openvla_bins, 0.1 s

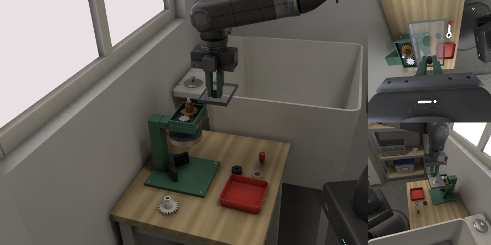R 81 -80 1044, 6 85 53, 93 14 -33, 14. Camera 761, -7 -85 -53

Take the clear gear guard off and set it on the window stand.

138 137 140 128 128 128 0
